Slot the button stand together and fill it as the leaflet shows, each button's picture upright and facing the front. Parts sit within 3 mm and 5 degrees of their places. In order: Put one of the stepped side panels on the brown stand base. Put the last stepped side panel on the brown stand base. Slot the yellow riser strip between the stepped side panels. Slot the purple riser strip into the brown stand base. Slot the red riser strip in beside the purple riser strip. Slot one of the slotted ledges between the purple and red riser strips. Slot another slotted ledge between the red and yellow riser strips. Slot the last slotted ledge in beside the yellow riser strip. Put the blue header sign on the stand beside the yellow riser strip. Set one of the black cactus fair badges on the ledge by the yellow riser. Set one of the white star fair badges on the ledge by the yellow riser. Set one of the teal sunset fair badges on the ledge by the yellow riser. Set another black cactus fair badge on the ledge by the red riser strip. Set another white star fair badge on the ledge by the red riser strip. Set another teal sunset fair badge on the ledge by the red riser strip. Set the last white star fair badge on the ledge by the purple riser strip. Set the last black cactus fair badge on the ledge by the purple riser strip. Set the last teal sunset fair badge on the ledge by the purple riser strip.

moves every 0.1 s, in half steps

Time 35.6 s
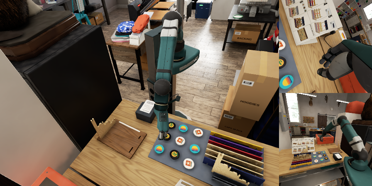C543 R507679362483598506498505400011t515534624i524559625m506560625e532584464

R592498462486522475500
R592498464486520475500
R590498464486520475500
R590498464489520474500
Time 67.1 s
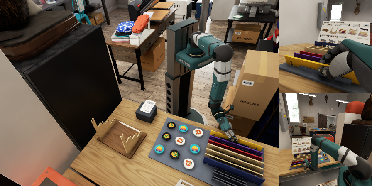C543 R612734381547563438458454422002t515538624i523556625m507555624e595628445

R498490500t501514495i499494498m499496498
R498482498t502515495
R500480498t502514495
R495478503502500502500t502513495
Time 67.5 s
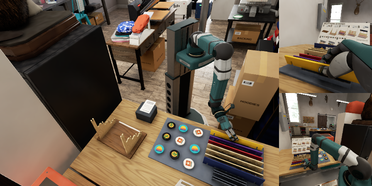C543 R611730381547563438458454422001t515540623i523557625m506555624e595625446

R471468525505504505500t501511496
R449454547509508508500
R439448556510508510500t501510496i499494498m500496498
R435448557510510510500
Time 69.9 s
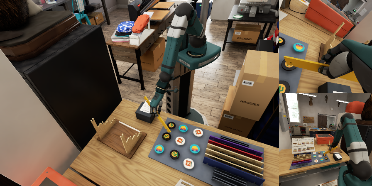C543 R500705416503599484424492435002t515538624i524556625m506556624e549583484

R397502516515508497500t501509497i499496499m500496498
R408512516513506496500t501513496i499495499m499494498
R443528510509502498500t502515495i498494498m499493497
R479540506t502514495
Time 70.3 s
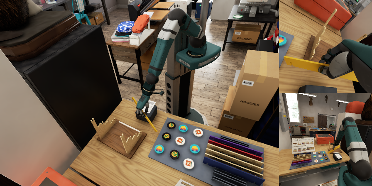C543 R482708419505600494422501438001t515540624i524556625m506555624e540589483

R495540505500500502500t501512496
R497530504t501510497m500495498
R493522505502496502500t501509498i500495499
R489518506505492505500t501508497i500496499m500496498
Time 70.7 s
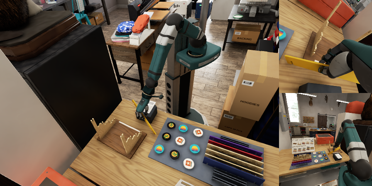C543 R480715420504600495422500437002t515539624i523556625m506555624e537593481

R485516505505492505500t501507497i500497499
R484518507507492505500t501505498i499498499m500497498
R485518505507490505500t501504499i500499500m500498499
R485518505507490507500t501505499m500497499
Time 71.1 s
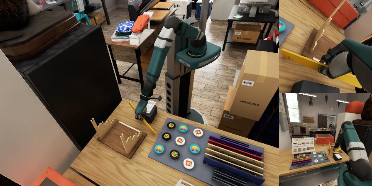C543 R477719421500600500427500432003t515538624i524556625m506556624e535596480

R485520505505492507500t501507498i500497499m500496498
R484518501505492507500t500506498i499497499
R486520501507490507500m500496498
R486520499507490507500t500504499
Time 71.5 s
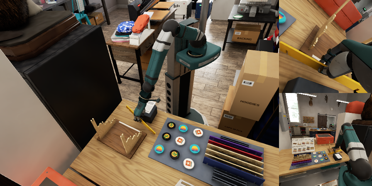C543 R473723422495600504432500427002t515538624i524556625m506556624e532600479

R486520497505490507500i500498500m500497499
R486522497505490507500
R486522497505490507500i500499500
R488522498505490507500t500503499m500498499
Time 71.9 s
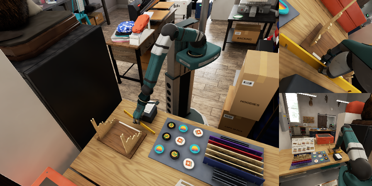C543 R470728422490599508438500422003t515538624i524556626m506556625e530605478

R489522494505490507500t500502499i500500499m500499499
R489522494505490507500
R491518494503492505500t500502500m499500500
R495514495503494505500t500504499i499499500m500498500
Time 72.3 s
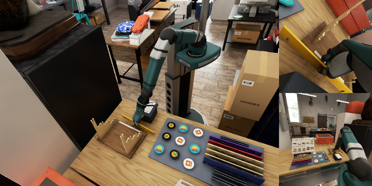C543 R468733420485598510444500417004t515538624i524556625m506556624e528610476

R497512495503494505500t501508498i499497500m500496499
R496510497501494504500i499496499
R498506498t500506498i500497499
R500502500500500500500t500504499i500498499m499497499
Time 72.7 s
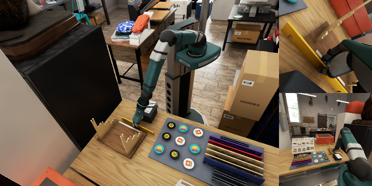C543 R467735420482598511447500415002t515539624i524556625m507556625e527612475

Rt500503499i500499500m499498499
Rt500502499m500499499
Rt500501500i500499500
Rt500501500m500499500
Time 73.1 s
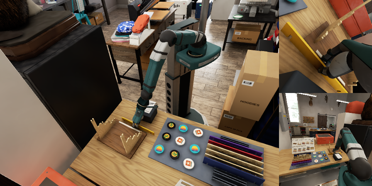C543 R467735420482598511447500415004t515538624i524556626m506556625e527612475

Rt500499500i500501499m500501500
Rt500497500i500503500m500503501
Ri500504500m500504500
hold
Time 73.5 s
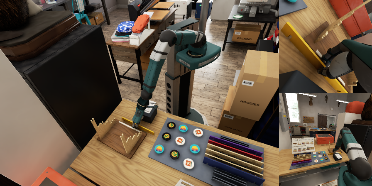C543 R467735420482598511447500415008t515535625i524559625m506558625e527612475

Rt500498500
hold
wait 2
Rt500504500i499495500m500496500
Rt501509498i499495499m500497499
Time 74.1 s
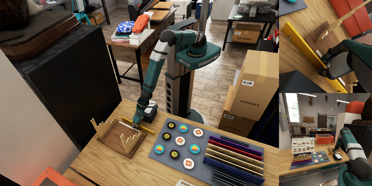C543 R467735420482598511447500415008t515535625i524558626m506558625e527612475

Rt500504500i500496500m500496500
Rt501510497i499495498m500496498
Rt501514495i498492497m500493497
Rt501513495i498493497m500495497
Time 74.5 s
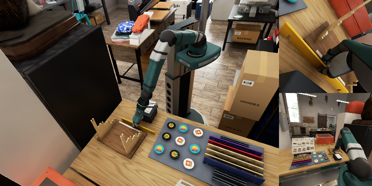C543 R467735420482598511447500415001t515539624i523555625m507556624e527612475

R500498500t501511496i499494498m499495498
R500486500t501510497
R498470500t501509497i499495498m499496498
R493444495
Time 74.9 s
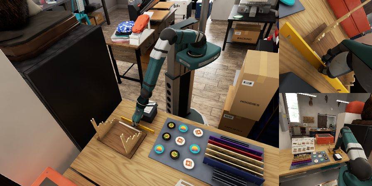C543 R466731420482598511447500415002t515539624i523555625m506556624e528610476

R486424487t501508497
R472422475i500496499m500497499
R460430464
R451432458t501509497
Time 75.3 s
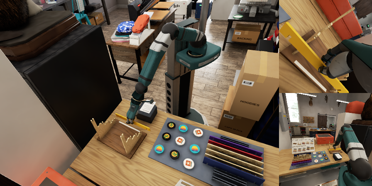C543 R459714413482598511447500415002t515539624i524556625m506556625e530604478

R451434458i499495498m500496498
R451436458t501508497
R447440456t501507498
R440458452i499496499m500497499
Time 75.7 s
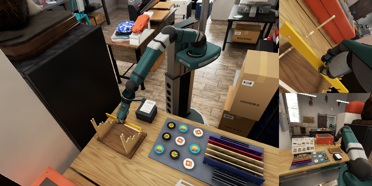C543 R448701404482598512447500415002t515539624i524555625m506556624e529607477

R434478449t501508498
R442494459
R459500470
R478498486498500502500t501506498i499497499
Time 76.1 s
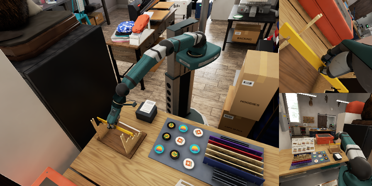C543 R437699396482598512446501416002t515539624i524556625m507557625e523625473

R492498497t501504499m500498499
Rt500503499i499498499
Rt500502499
R500500500t500502499i500499499m500499499
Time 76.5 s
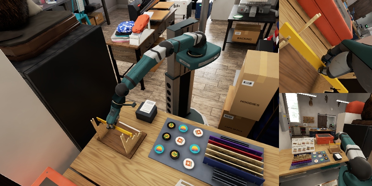C543 R437699396482598512446500416003t515538624i523556625m507556625e523626473

R500504500495502503500
R502506500493502505500t501506498i500498499m499498499
R502506502493502505500t501509498i499496499m499496499
R502508502493502505500t501511496i499494498m499495498
